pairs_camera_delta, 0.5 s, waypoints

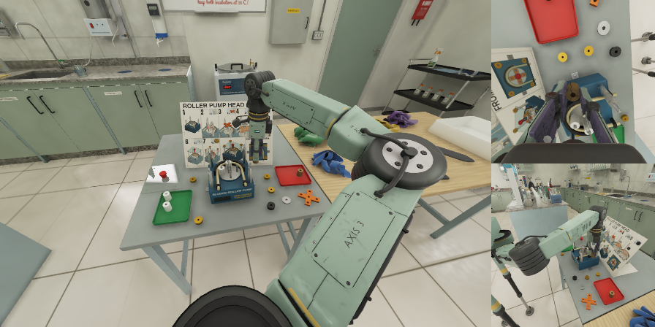R 40 -35 621, 0 77 64, -10 64 -76, 22. Base. Camera 1310, 0 -76 -65

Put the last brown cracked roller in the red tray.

position x=+116 y=+25 z=+57 rotation rx=+0.1 ry=+0.2 rz=-0.3 grip=-7 | base forward=+0 left=+0 turn_left=+0.0
